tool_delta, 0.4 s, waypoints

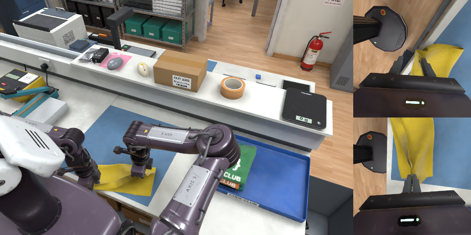R -151 873 530, -8 99 8, 15 -7 99, 2. L -350 937 501, 8 100 -4, -4 4 100, 50. Base. Camera 975, -1 72 70, 100 1 0

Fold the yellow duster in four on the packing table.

R500499500502500501498 L502503503500500500500 B500500500
